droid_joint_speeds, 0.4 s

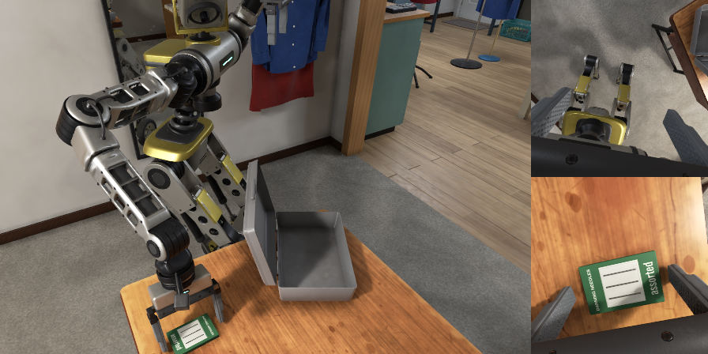R joints 53 104 -87 84 -82 44 -157, 266 -671 780, 19 -17 -97, -68 -73 0, 110. L joints 148 6 -95 83 -33 98 -101, 276 -41 1194, 0 0 -100, 0 -100 0, 110. Torso joints 342. Camera 530 -1071 1465, -22 79 -57, 96 27 0

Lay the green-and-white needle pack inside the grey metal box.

[-0.01, -0.02, -0.02, -0.01, 0.00, -0.02, 0.00, 0.00, 0.00, 0.00, 0.00, 0.00, 0.00, 0.00, 0.00, 0.00, 0.000]
